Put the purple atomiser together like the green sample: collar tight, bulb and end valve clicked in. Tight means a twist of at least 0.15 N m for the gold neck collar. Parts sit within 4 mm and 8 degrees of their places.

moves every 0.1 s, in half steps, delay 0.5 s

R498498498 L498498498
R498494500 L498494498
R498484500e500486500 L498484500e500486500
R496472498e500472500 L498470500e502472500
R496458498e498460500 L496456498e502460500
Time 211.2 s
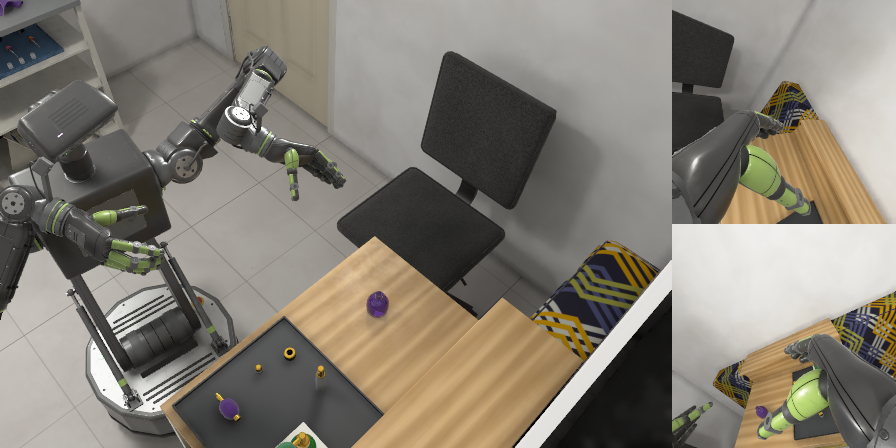C552 R422717410584538538543496410096t515488623i521606624m504606625r487607622l472604602e341747364 L498735456545539420418483445096t515512623i521394624m504394625r487393622l472396602e463732553

R498450498e500452502 L496448498e498454500
R498446498e502450502 L498446500e496452500
R496450500e502454502 L498450500e498454500
R496456500e500458500 L498456498e500458500
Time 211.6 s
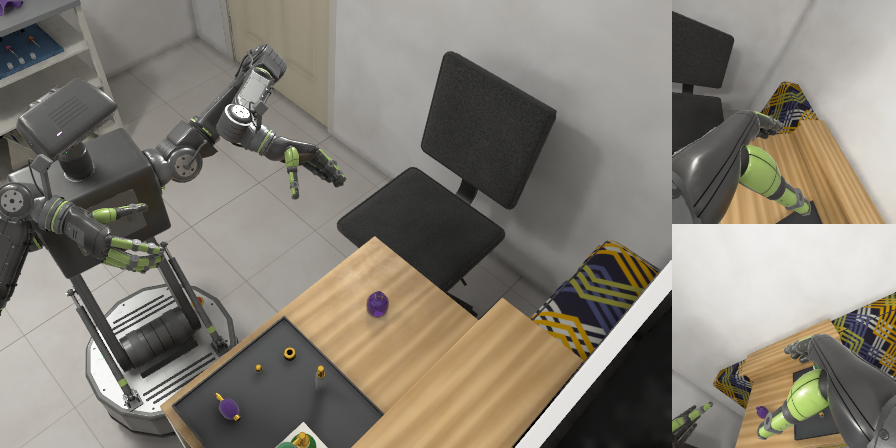C552 R422713410584538538543496410096t515488623i521606624m504606625r487607622l472604602e341744364 L498732457545539420418483445096t515512623i521394624m504394625r487393622l472396602e463729553

R498458500e500460500 L498458498e500460500
R498460498e500460500 L496458500e500462500
R496460498e500462500 L496460500e500462500
R496460500e500462500 L496458498e500462500
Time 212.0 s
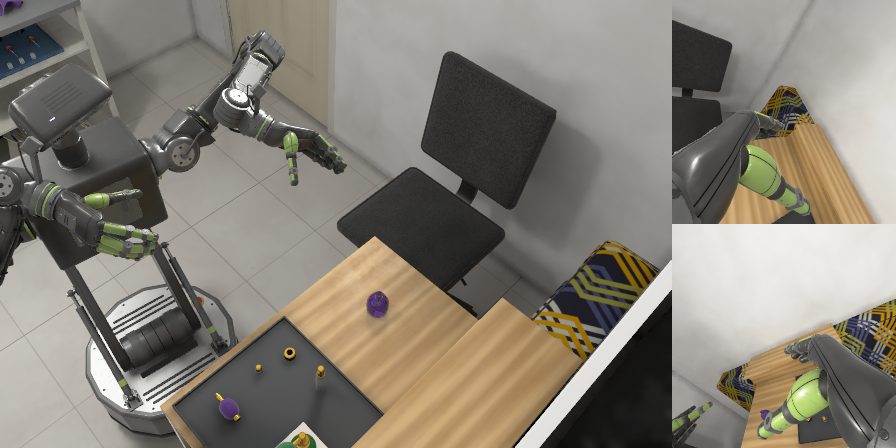C552 R422702410584538538543496410096t515488623i521606624m504606625r487607622l472604602e341734364 L498721457545539420418483445096t515512623i521394624m504394625r487393622l472396602e462718553

R496462500e500464500 L496460498e500464500
R498464500e500466500 L498464500e502466500
R498464500e500464498 L498464500e502466502
R496468500e500466498 L496466500e504466502
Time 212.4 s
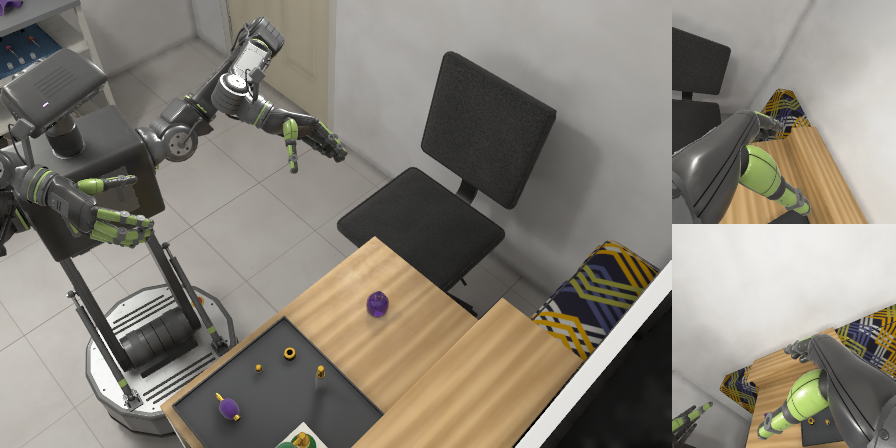C552 R422693410584538538543496410096t515488623i521606624m504606625r487607622l472604602e341725364 L498712456545539420418483445096t515512623i521394624m504394625r487393622l472396602e462710553

R496480498e498478496 L496478500e504476502
R496492498
hold
hold
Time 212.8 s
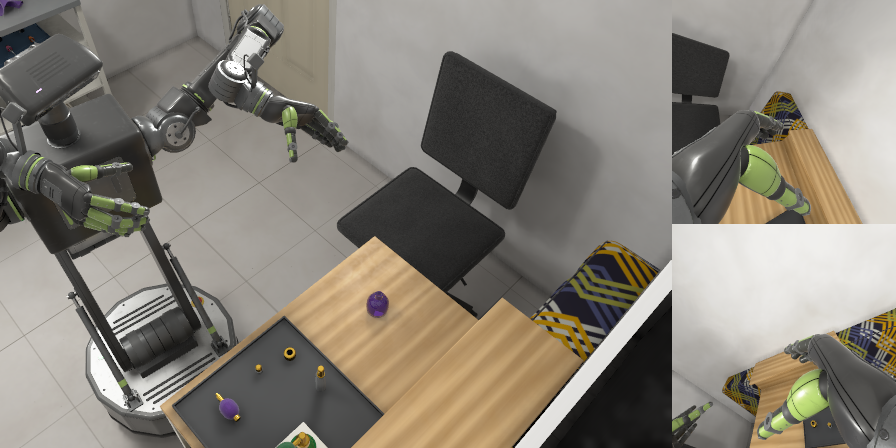C552 R422685410584538538543496410096t515488623i521606624m504606625r487607622l472604602e341717364 L498704456545539420418483445096t515512623i521394624m504394625r487393622l472396602e462702553

hold
hold
B500501500
B501506502
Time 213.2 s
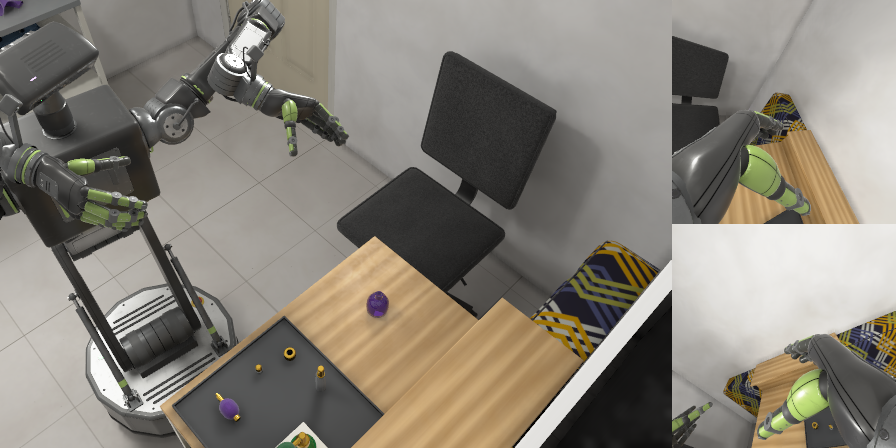C552 R422683409584538538543496410096t515488623i521606624m504606625r487607622l472604602e341714363 L498702456545539420418483445096t515512623i521394624m504394625r487393622l472396602e463699553

B503514504
B506523506
B508531508
B509538510
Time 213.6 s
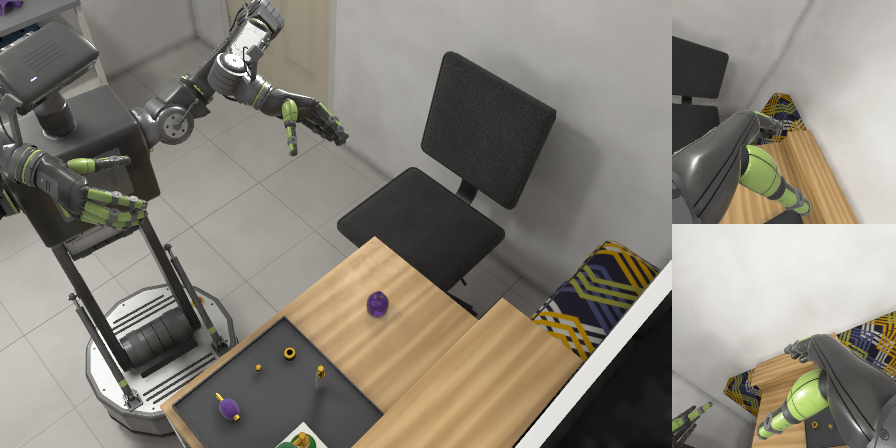C552 R422683410584538538543496410096t515488623i521606624m504606625r487607622l472604602e341714364 L498702456545539420418483445096t515512623i521394624m504394625r487393622l472396602e463699553

B510545512
B511550513
B512553514
B512556515
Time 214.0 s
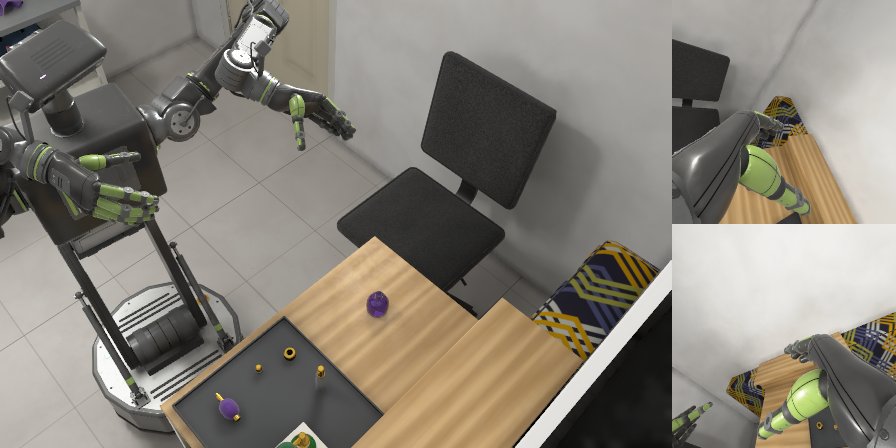C552 R431683414584538540544496410096t515488623i521606624m504606625r487607622l472604602e352714367 L506701462547539421419483444096t515512623i521394624m504394625r487393622l472396602e470699558

B512558516
B513559516
B513558515
B512556514
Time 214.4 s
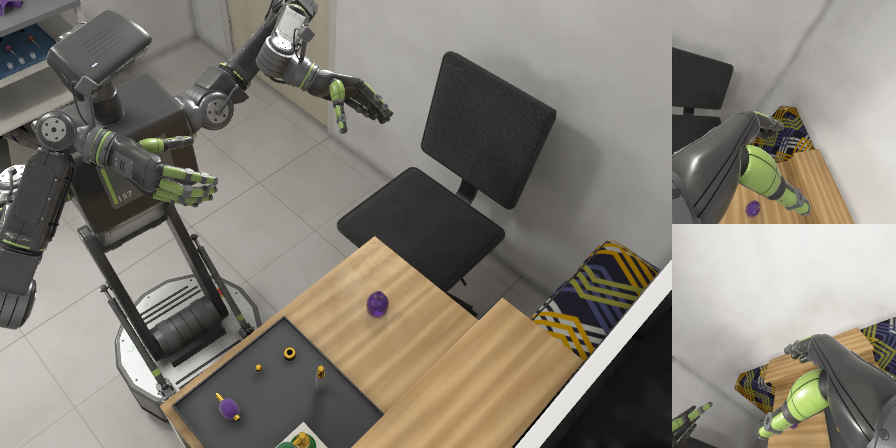C552 R454683426582538543548496412096t515488623i521606624m504606625r487607622l472604602e376714376 L528702477550539422421483441096t515512623i521394624m504394625r487393622l472396602e487699571

B512553514
B511549513
B510543512
B508536510
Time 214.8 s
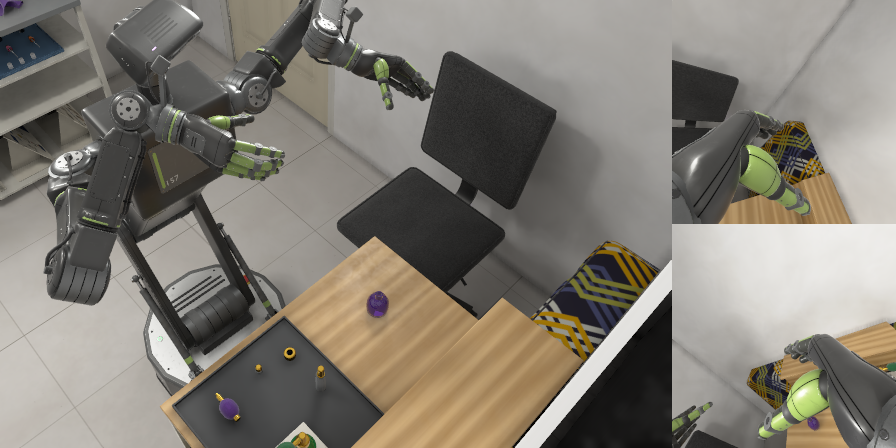C552 R481683442580538547552496415096t515488623i521606624m504606625r487607622l472604602e404714388 L552702496553539425424483437096t515512623i521394624m504394625r487393622l472396602e506699588

B507529508
B505521505
B503512503
B501505501
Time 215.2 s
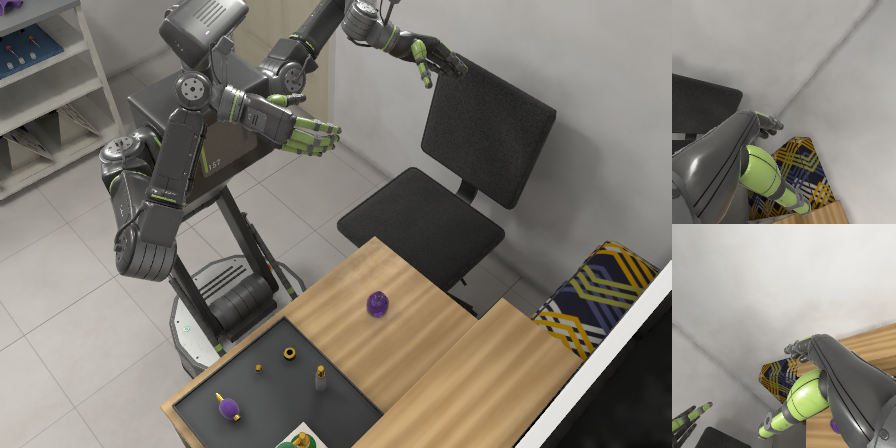C552 R503683456578538550555496417096t515488623i521606624m504606625r487607622l472604602e428714398 L571702513556539427427483434096t515512623i521394624m504394625r487393622l472396602e522698603

hold
hold
hold
hold
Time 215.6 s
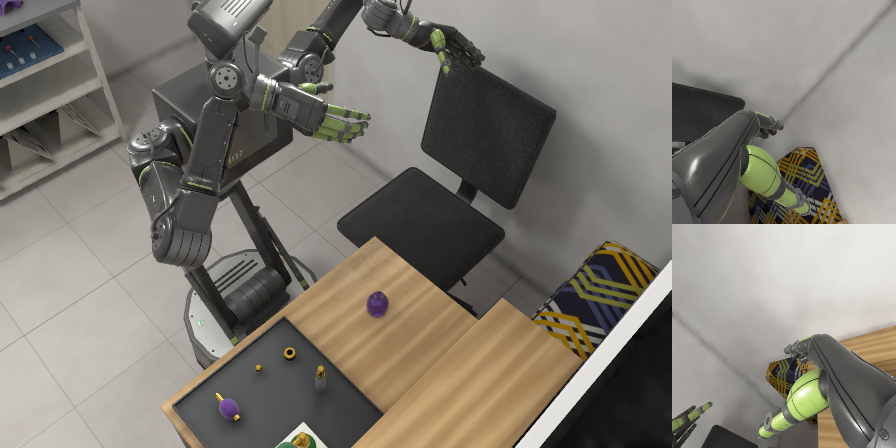C552 R512683463577538551557496418096t515488623i521606624m504606625r487607622l472604602e438714404 L580702521558539428428483433096t515512623i521394624m504394625r487393622l472396602e528698610

hold
hold
hold
hold
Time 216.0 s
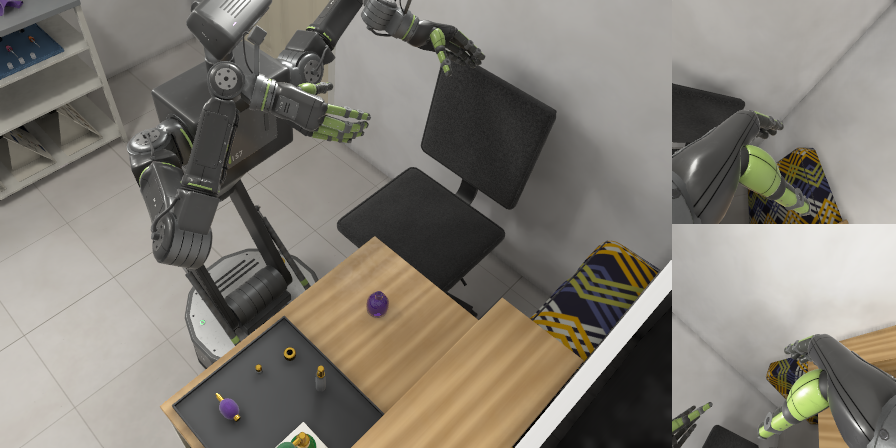C552 R511683462577538551557496418096t515488623i521606624m504606625r487607622l472604602e439714404 L579702521558539428428483433096t515512623i521394624m504394625r487393622l472396602e529698610

hold
hold
Ri499500500m500491500r500498500
Ri497500500m500470494r500475500l501490505
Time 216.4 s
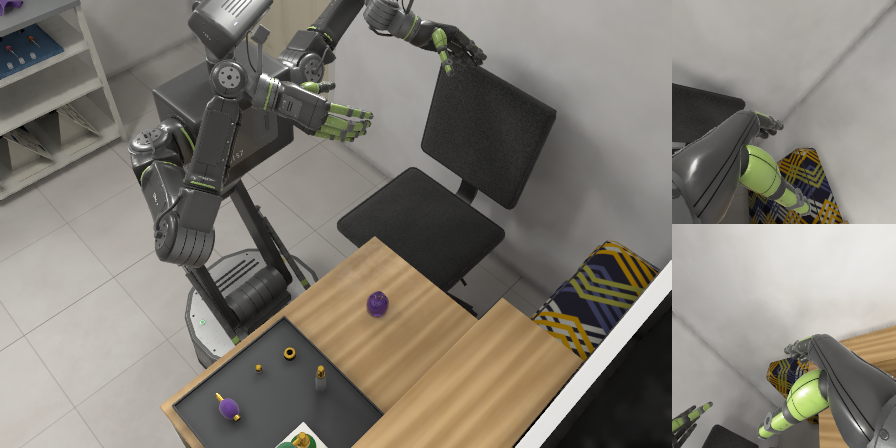C552 R512683463577538551557496418096t515488623i521606624m504606625r487607622l472604602e439714404 L580702521558539428428483433096t515512623i521394624m504394625r487393622l472396602e529699610

Ri495500500m501447474r501445484l504460505
Ri495500500m502450453r502441459l507438483
Rm502471457r502463446l506449456
Rm501491476r501488463l503476456
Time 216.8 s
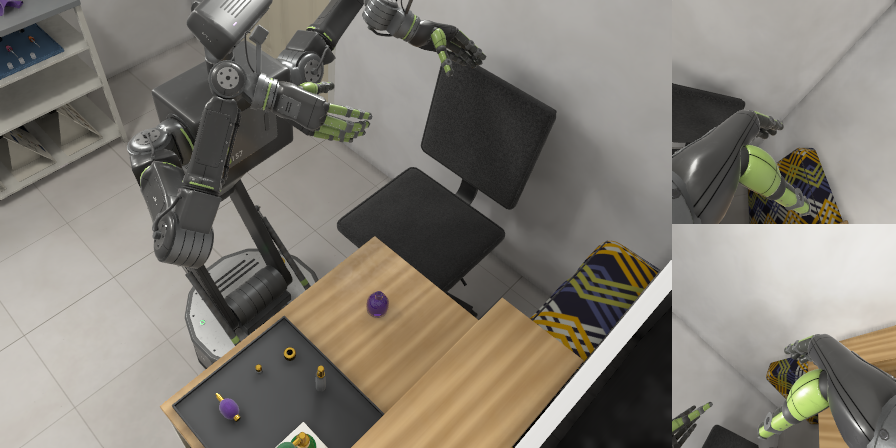C552 R512683463577538551557496418096t515488623i521606624m504604625r487606622l472604602e439714404 L579702521558539428428483433096t515512623i521394624m504394625r487393622l472396602e529699610

Rm500499493r501499485l500498474
Rr501500496l500500494
Rm500500499l501500498
Rr500500499l501500498
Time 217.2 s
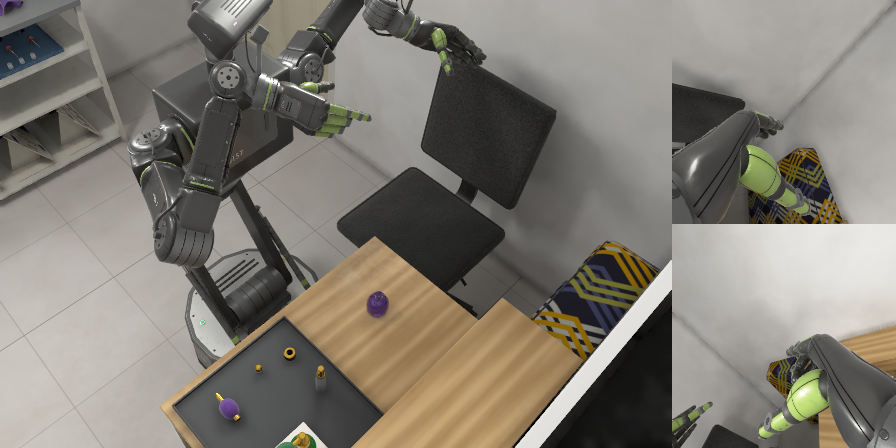C552 R512683463577538551557496418072t515488623i515605624m506545582r489541583l478541586e439714404 L579702521558539428428483433096t515512623i521394624m504394625r487393622l472396602e529699610

Rl500501498
hold
hold
hold
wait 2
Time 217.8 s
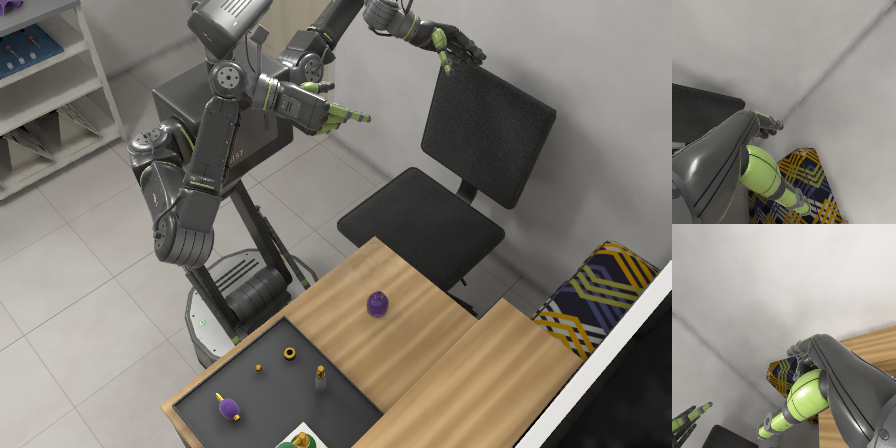C552 R512683463577538551557496418072t515488623i515605624m506544574r490540566l479539560e439714404 L579702521558539428428483433096t515512623i521394624m504394625r487393622l472396602e529699610

hold
hold
hold
hold
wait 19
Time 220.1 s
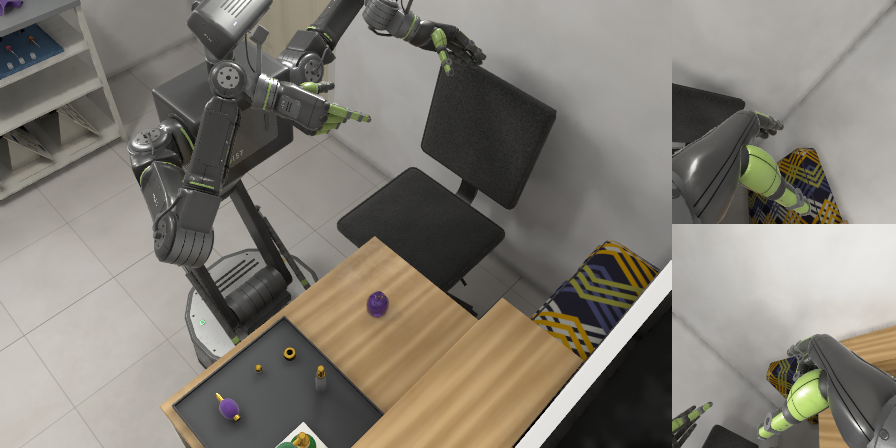C552 R512683463577538551557496418072t515488623i515605624m506544574r490540566l479539560e439714404 L579702521558539428428483433096t515512623i521394624m504394625r487393622l472396602e529699610

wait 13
R496498500
R496500502504498500500
R496504504510494503500
R497510506518492504500e495514494
R497514508527488506500e491520493
R493516513535484507500e493532491
R491518515543482510500e491534491
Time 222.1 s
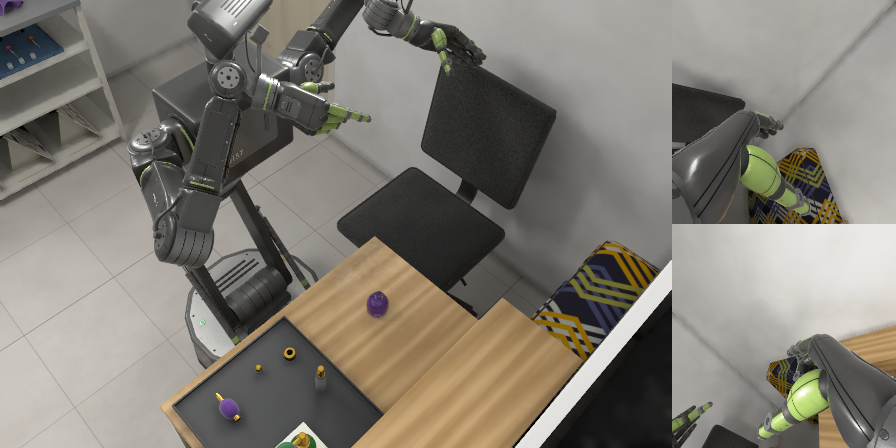C552 R512683463577538552557497418072t515488623i515605624m506544574r490540566l479539560e439714404 L579702521558539428428483433096t515512623i521394624m504394625r487393622l472396602e529699610

R487518517551480513500e487538489
R483514518562476517500e485546489
R479508516570474518500e485554491
R475502510578476521500e477560490
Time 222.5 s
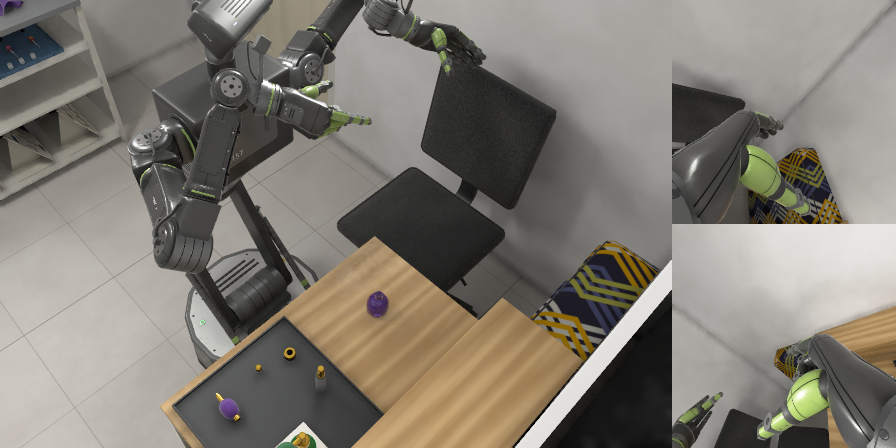C552 R511686465570530565564515425072t515488623i515605624m506544574r490540566l479539560e438719402 L579702521558539428428483433096t515512623i521394624m504394625r487393622l472396602e529699610

R470494503587476526500e473564490
R467486493595474530500e467566493
R468478479603474531500e461570495
R468472461607474535500e460570500
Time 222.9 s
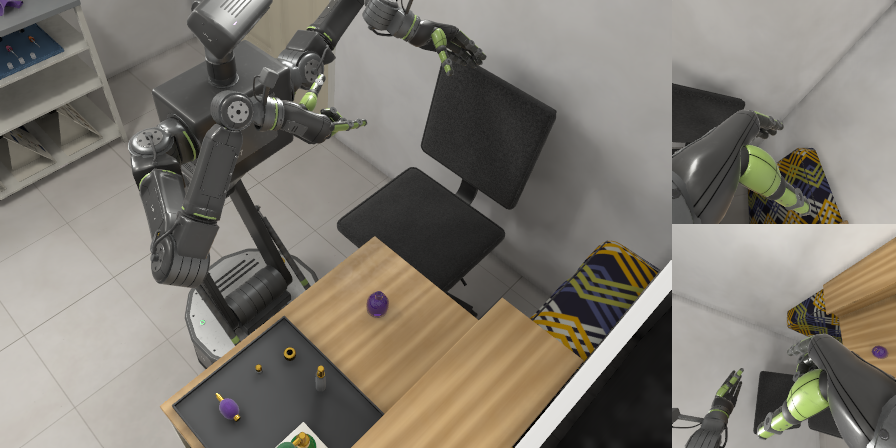C552 R508689470555503583570553452072t515488623i515605624m506544574r490540566l479539560e435729400 L580702521558539428428483433096t515512623i521394624m504394625r487393622l472396602e529699610

R471468440612474538500e458568504
R475470420618474542500e450568506
R481478399622474543500e447566511
R487490381624474543500e445564515
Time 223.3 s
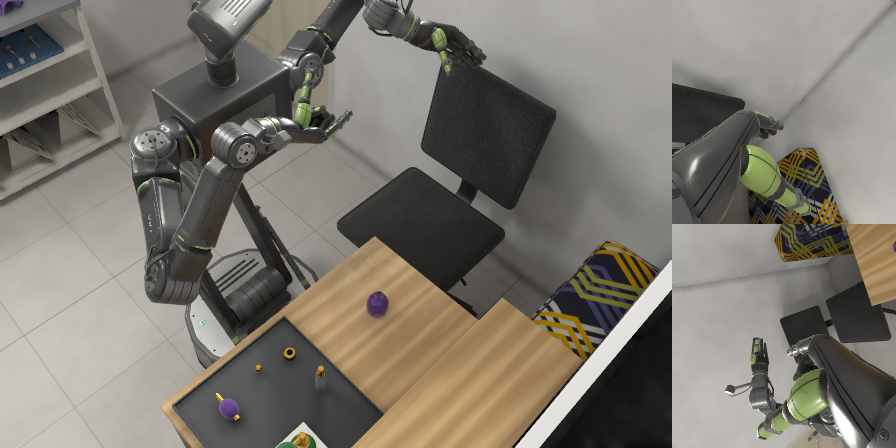C552 R502684469545454577558580514072t515488623i515605624m506544574r490540566l478539560e428743399 L580702521558539428428483433096t515512623i521394624m504394625r487393622l472396602e529699610

R494508366628474543500e443560519
R499528356630474541500e442554521
R501550351630474539500e440548523
R503574353630476537500
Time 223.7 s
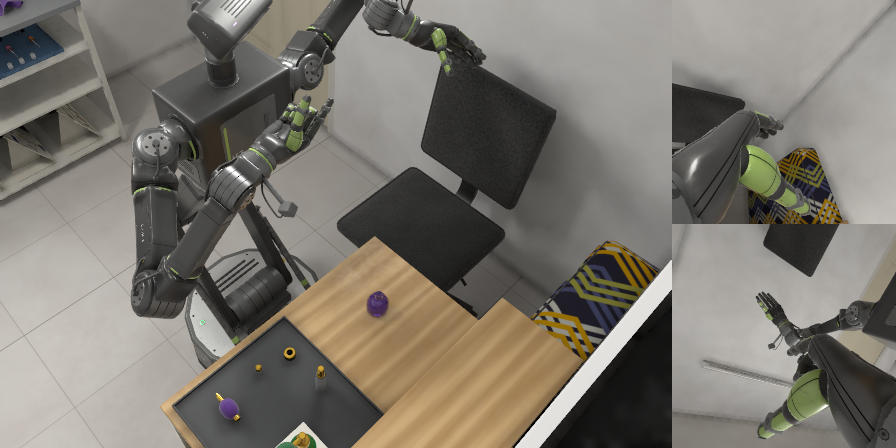C552 R498677450556422528526548584072t515488623i515605624m506544574r490540566l478539560e417757400 L579702521558539428428483433096t515512623i521394624m504394625r487393622l472396602e529699610

R502598359627480533500
R497616372625484531500
R492630388623488529500
R486638407619492526500
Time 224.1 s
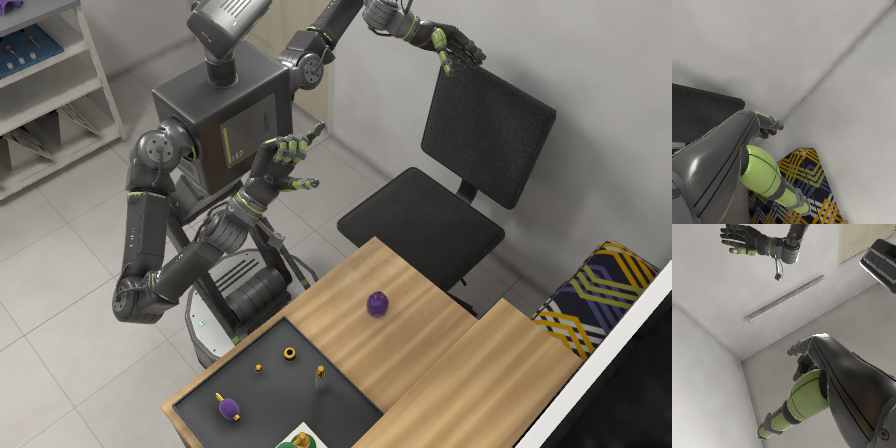C552 R499683417580447473505460591072t515488623i515605624m506544574r490540566l478539560e404768404 L579702521558539428428483433096t515512623i521394624m504394625r487393622l472396602e529699610

R479644428613496524500e450516527
R475644446606500523500e454512526
R471640464600504521500e456504522
R466628479592506520500
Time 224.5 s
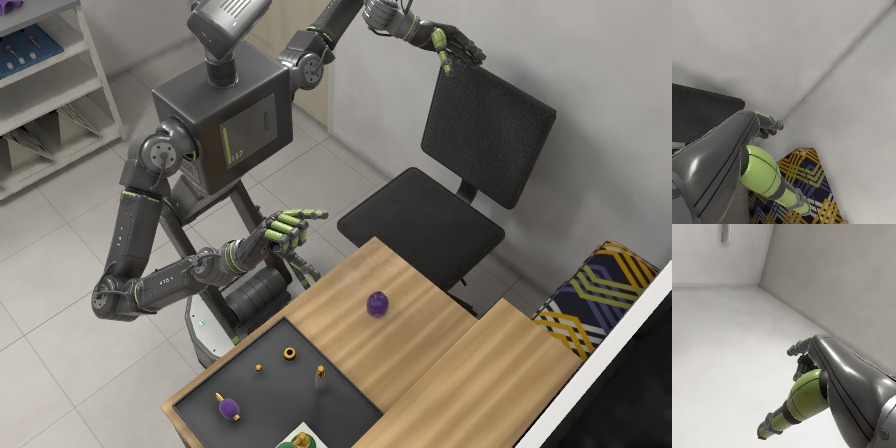C552 R499710389592505461514404522072t515488623i515605624m506544574r490540566l478539560e390773409 L579702521558539428428483433096t515512623i521394624m504394625r487393622l472396602e529699610

R465618493582506519500
R464604503572508518500
R467590509564510516500
R469574513556508515500
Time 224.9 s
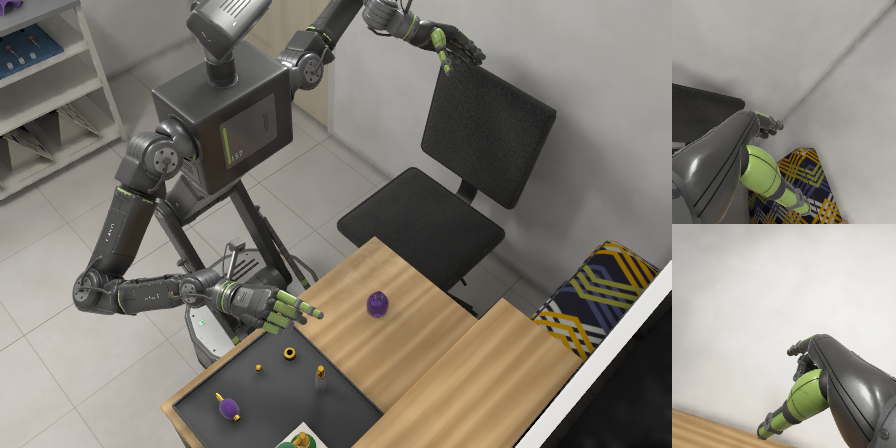C552 R494743377588544484530421446072t515488623i515605624m506544574r490540566l478539560e379775415 L579702521558539428428483433096t515512623i521394624m504394625r487393622l472396602e529699610

R471560515545506514500
R475546514535506511500
R483532512525504508500
R489520509516502505500
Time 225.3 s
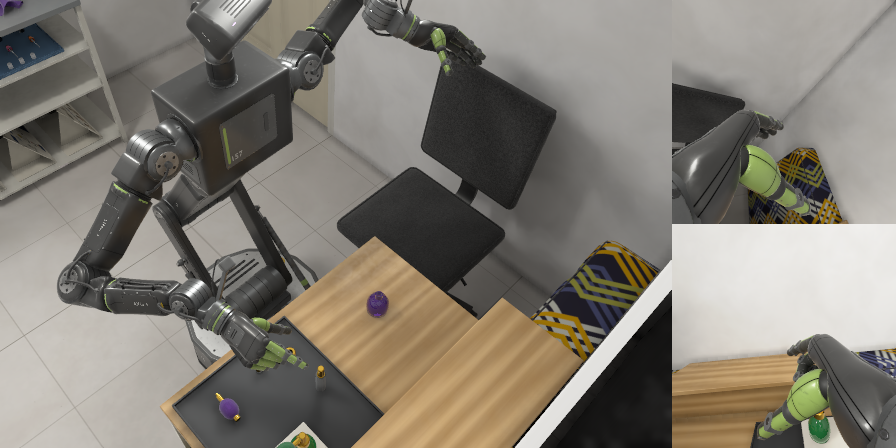C552 R487767378581557509533467411072t515488623i515605624m506544574r490540566l478539560e371774418 L579702521558539428428483433096t515512623i521394624m504394625r487393622l472396602e529699610

R494508505508502503500
hold
hold
hold
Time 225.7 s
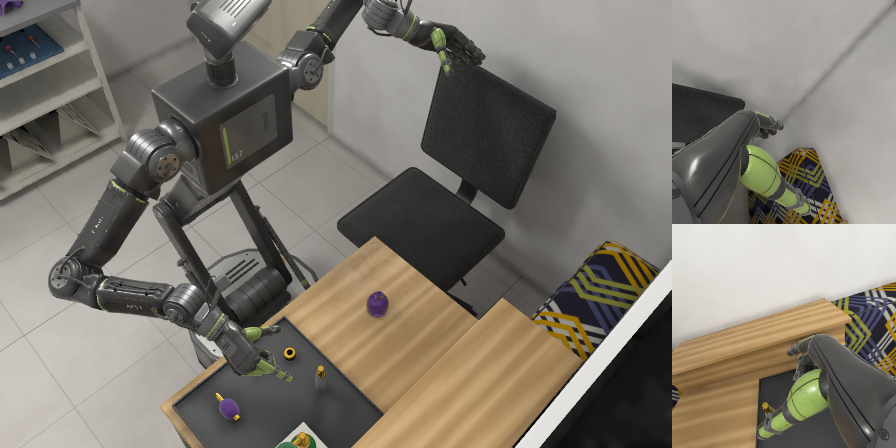C552 R481778381577559523531496405072t515488623i515605624m506544574r490540566l478539560e368772419 L579702521558539428428483433096t515512623i521394624m504394625r487393622l472396602e529699610

hold
hold
hold
hold
hold
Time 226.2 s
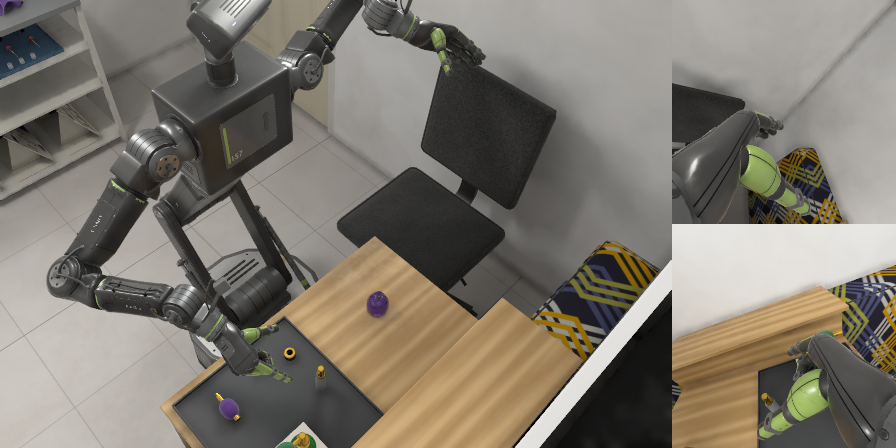C552 R481780382577559524530500405072t515488623i515605624m506544574r490540566l479539560e367772419 L579702521558539428428483433096t515512623i521394624m504394625r487393622l472396602e529699610

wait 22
L500504498498502502500
L499514492493504511500
L497528484488506519500e508512501
L494542474480508528500e512518501
L489554465473512537500e518528500
L482562457468514545500e522536500
L476564452461514556500e524542498
R498498500 L467566447456512566500e526550498
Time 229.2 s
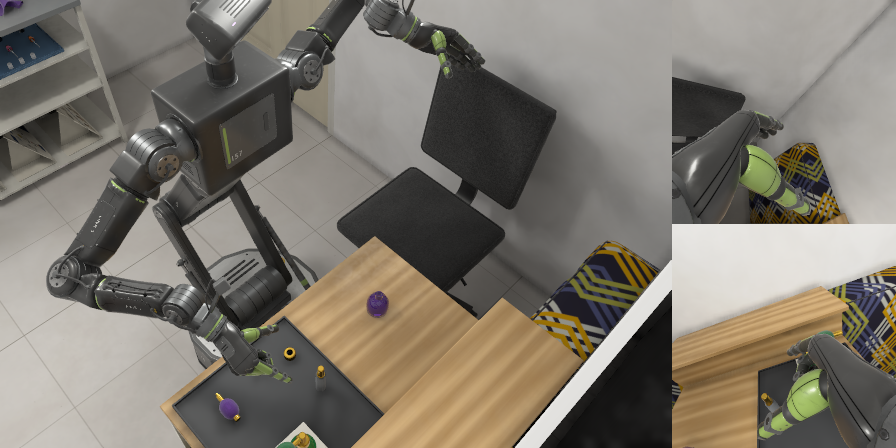C552 R481780382577559524530500405072t515488623i515605624m506544574r490540566l479539560e367772419 L579705519553539425428474436096t515512623i521394624m504394625r487393622l472396602e530700610

L456560440448510575500e528558496
L448550436445506585500e530564493
L444538437442502595500e527570492
L448524438441498604500e525576490
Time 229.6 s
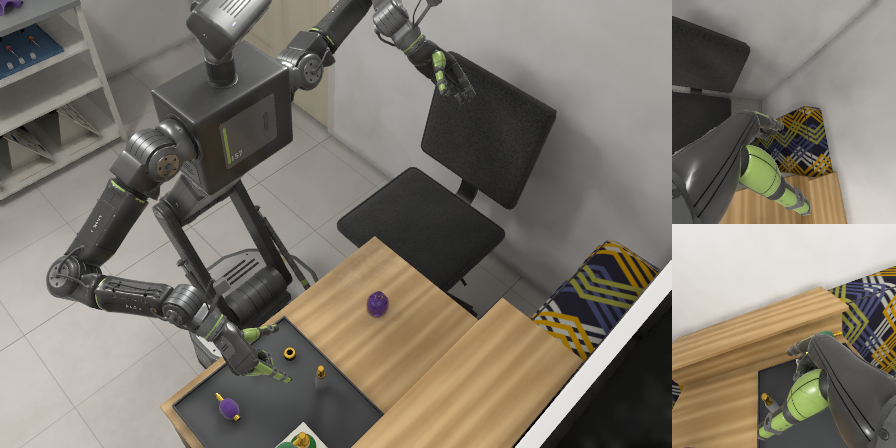C552 R481780382577559524530500405072t515488623i515605624m506544574r490540566l478539560e367772419 L574718509532534412438437453096t515512623i521394624m504394625r487393622l472396602e535708610

L457508442442494612500
L469496449443490622500e520588482
L486492455445486629500e516602478
L507492461450484635500e510596477
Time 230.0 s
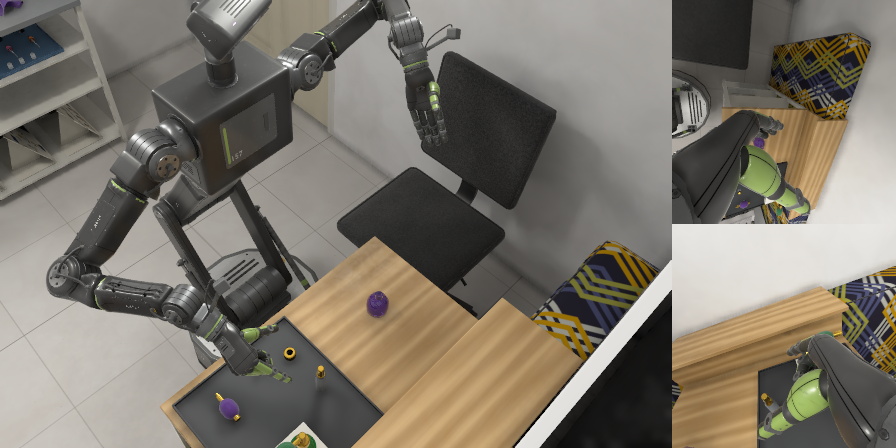C552 R481779381577560524530500405072t515488623i515605624m506544574r490540566l479539560e367772419 L563729495514508401490401490096t515512623i521394624m504394625r487393622l472396602e540721609

L527502467456482640500e504594474
L544516470463482644500e499596470
L552538473467482646500e491594469
L556564475473482645500e485590467
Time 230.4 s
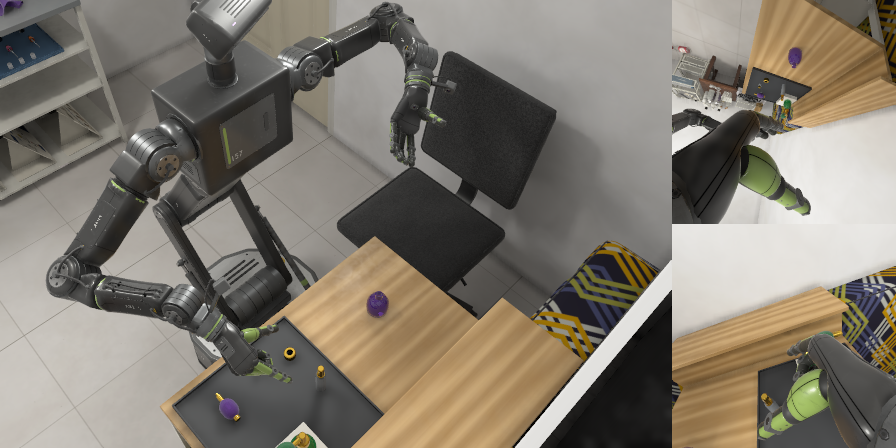C552 R481779381577560524530500405072t515488623i515605624m506544574r490540566l479539560e367771419 L557728483527483405570436532096t515512623i521394624m504394625r487393622l472396602e545739606

L550590473481484642500
L538610471486486638500
L517624470492488633500
L497632470495490627500
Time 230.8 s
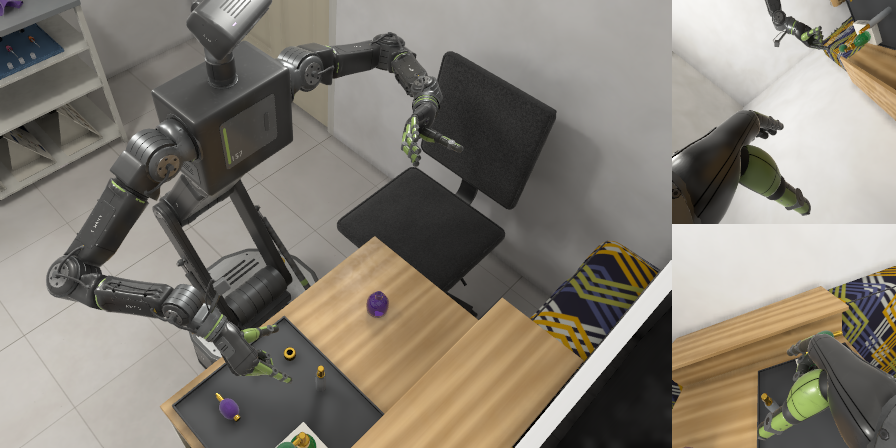C552 R481779381577560524530500405072t515488623i515605624m506544574r490540566l478539560e367772419 L567732476551502414579539547096t515512623i521394624m504394625r487393622l472396602e544758600

L477632468501492618500e467566467
L459626470504494610500e465560467
L441616471507496600500
L434600476508498588500
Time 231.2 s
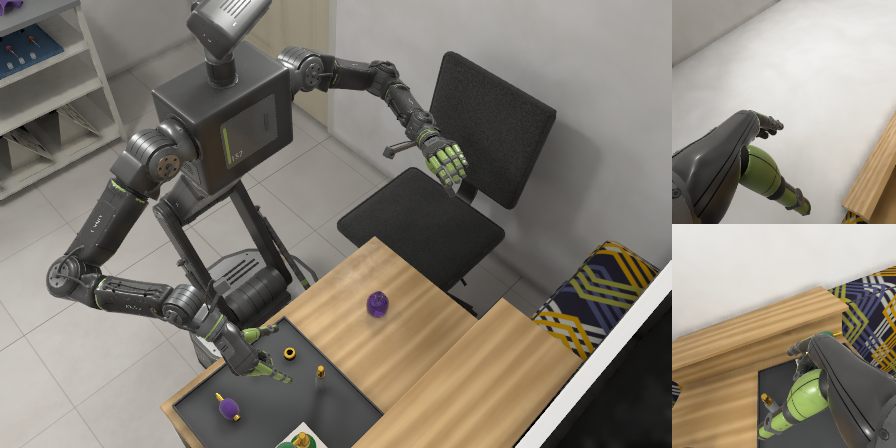C552 R481780381577560524530500405072t515488623i515605624m506544574r490540566l478539560e367772419 L575757470535542416498590544096t515512623i521394624m504394625r487393622l472396602e540775592

L432584480509500576500
L434566484510502563500
L441550487509502551500e480522482
L453536490506502540500e483520485
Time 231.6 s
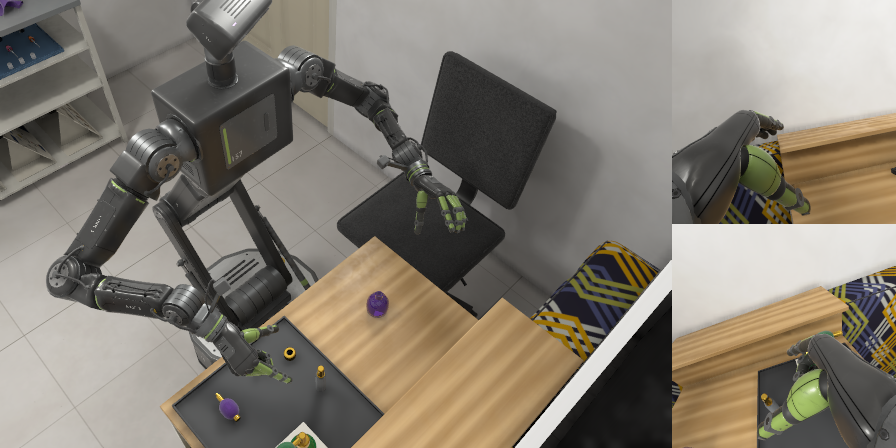C552 R481779381577560524530500405072t515488623i515605624m506544574r490540566l478539560e367772419 L566786462494557418430556544096t515512623i521394624m504394625r487393622l472396602e533788585

L467524495504502526500e489512491
L482510498503502514500
L494502501
hold
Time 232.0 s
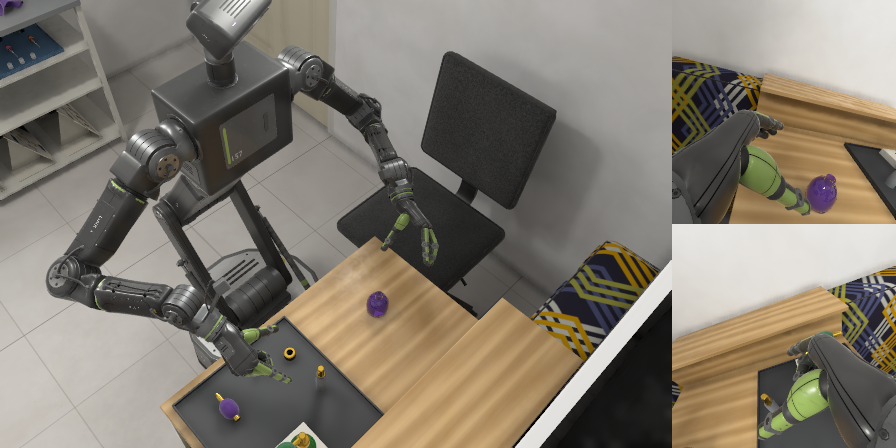C552 R481780381577559524530500405072t515488623i515605624m506544574r490540566l478539560e367771419 L551801458465552422413513547096t515512623i521394624m504394625r487393622l472396602e528794581

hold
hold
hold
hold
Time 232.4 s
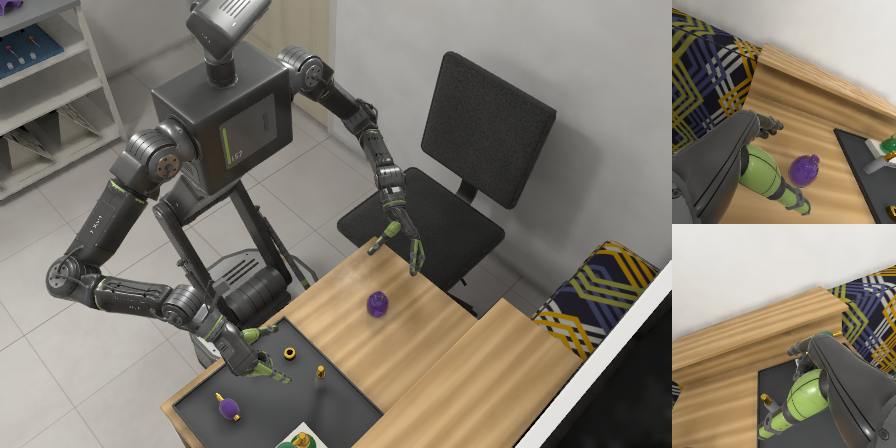C552 R480780381577559524530500405072t515488623i515605624m506544574r490540566l478539560e367772419 L546805457457548423413500548096t515512623i521394624m504394625r487393622l472396602e526795579

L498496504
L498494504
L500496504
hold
